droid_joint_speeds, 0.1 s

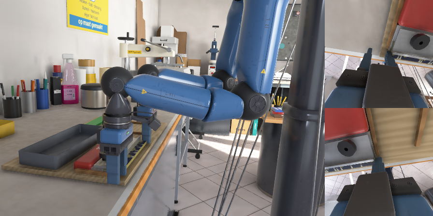R joints -38 6 95 0 -101 38, 390 27 33, 0 -1 -100, 0 -100 1, 0. L joints 18 -5 107 0 -103 -18, 390 316 34, 0 0 -100, 0 -100 0, 40. Torso joints 824. Camera 180 882 323, 18 -96 -20, -98 -19 4

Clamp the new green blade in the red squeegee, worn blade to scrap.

[-0.01, -0.01, 0.03, 0.02, -0.02, 0.04, 1.00, 0.00, 0.00, 0.00, 0.00, 0.01, 0.00, 0.57, 0.000]
